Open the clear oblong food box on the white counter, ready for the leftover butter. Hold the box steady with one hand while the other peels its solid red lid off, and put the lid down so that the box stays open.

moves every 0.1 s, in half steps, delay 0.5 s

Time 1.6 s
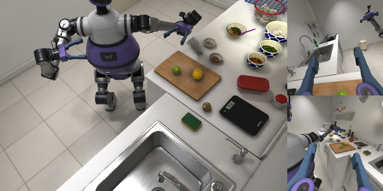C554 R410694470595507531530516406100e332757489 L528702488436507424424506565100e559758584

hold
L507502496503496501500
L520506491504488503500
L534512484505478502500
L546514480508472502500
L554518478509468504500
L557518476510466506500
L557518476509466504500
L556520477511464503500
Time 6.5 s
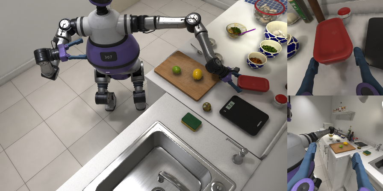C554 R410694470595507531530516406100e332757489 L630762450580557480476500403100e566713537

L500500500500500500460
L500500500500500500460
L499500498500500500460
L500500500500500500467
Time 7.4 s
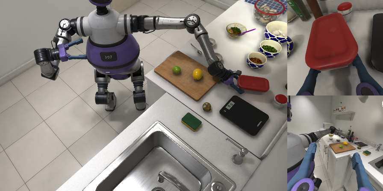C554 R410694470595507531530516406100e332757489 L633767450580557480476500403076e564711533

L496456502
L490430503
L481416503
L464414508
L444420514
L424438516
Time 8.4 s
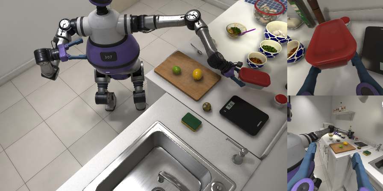C554 R410694470595507531530516406100e332757489 L628748451579557479475500403076e565708540

L400498508502522499500
L412502506503528501500
L425502504501534502500
L433502502500536500500
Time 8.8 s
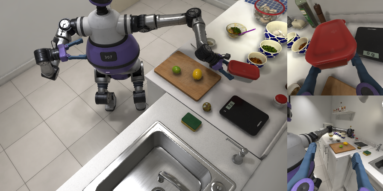C554 R410694470595507531530516406100e332757489 L609738455580557479475500403076e567709546

L437502502500536500500
L439500501500536500500
L439500501500536500500
L440500498500538500500e496548514
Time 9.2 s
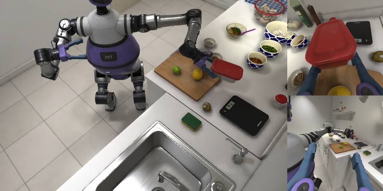C554 R410694470595507531530516406100e332757489 L588737457576557468461500408076e569714551

L440498498500538500500e496540514
L443498499500536500500e495536512
L444498496498536501500
L444498494498536501500
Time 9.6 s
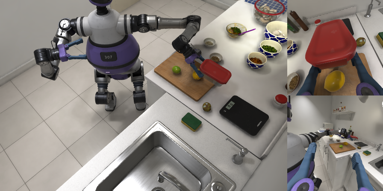C554 R410694470595507531530516406100e332757489 L573737457564557448437500423076e570729556

R502502499 L444496494500536500500
R507506492497498504500 L446494493500536500500
R515510485496496505500 L446496493500536500500
R524516478492494506500 L447496494498536501500
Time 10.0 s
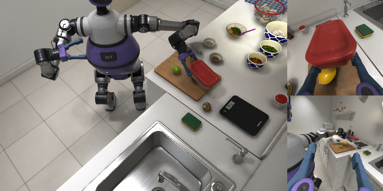C554 R410694470595507531530516406100e332757489 L560736457546557432417501444076e569738558

R529520473491492509500 L445496495498536501500
R533524469491490512500 L445496495500536500500
R539526463488490511500 L444496496500536500500
R543528461486490512500 L441498500500536500500e503494501
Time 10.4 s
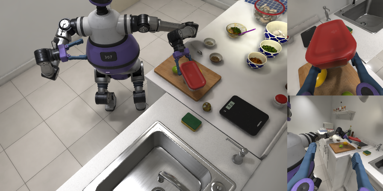C554 R410695469595508532530516406100e332757488 L547736456526557422405500469076e568743559

R544532463487488514500 L438498504501536502500e504492503
R544532463487488514500 L438498506499536503500e501492497
R545532465487490514500 L438498506498536501500
R546532466487490514500 L436500507500538500500
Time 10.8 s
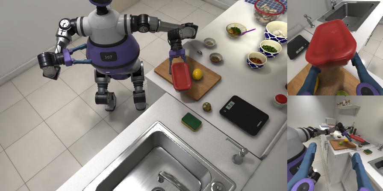C554 R417699464591517537535512407100e338752485 L535735454503557418400500497076e567745559

R547532468487490514500 L432500509500538500500
R547534470487490514500 L432502514498536501500
R548534474487490514500 L432502516498536501500
R549534481486490512500 L431504519501536502500
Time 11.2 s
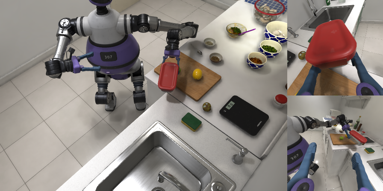C554 R426706455585529543543506410100e347744481 L521734455480557420403500524076e568743559

R545534487488492511500 L428504523501536502500
R539530493493496508500 L428506527500534500500
R534524500496498505500 L433506527500532500500
R525518505 L444504523500526500500
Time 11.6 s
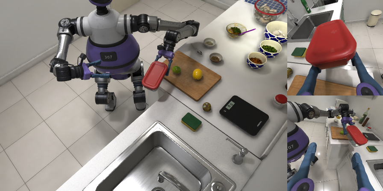C554 R437713448578542547551503414100e358734478 L506735457459557429414501551076e569738557

R519514506 L460504519500520500500
L479504511
R504502503
hold
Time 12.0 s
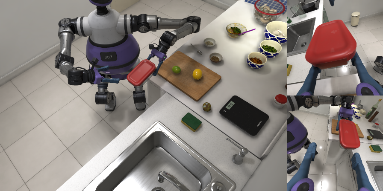C554 R447721445570552549556501417100e369727479 L490736462441557443431500572076e570727555

hold
R504508503503500494500
R508516507508500489500
R511522508510500485500
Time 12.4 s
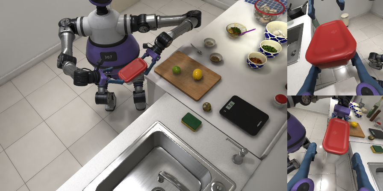C554 R451724446570553548557500418100e371728479 L481737466433557453442500582076e569717553

R514524509511498483500 L500498500499502503500
R517524511509498484500
R522524515507500487500 L500500500500500500500
R525514516
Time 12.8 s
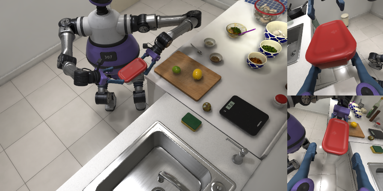C554 R452725446571551549557500418100e371730479 L481737466433557453442500582076e569717553

R526504518
R522498515
R515498510
R507500505
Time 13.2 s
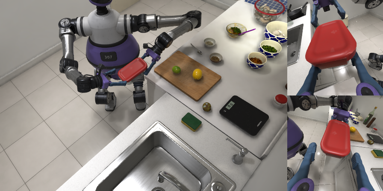C554 R455730448576539553557500418100e371739480 L481737466432557453443500582076e569718553

R504500503
hold
R500500500500500500460
R500500500500500500460
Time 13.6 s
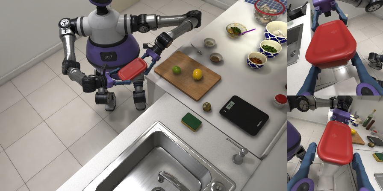C554 R460731452577536553557499418100e372743481 L481737466433557453443500582076e569717553

R500500500500500500460
R500500500500500500460
R500500500500500500490
R500500500500500500490
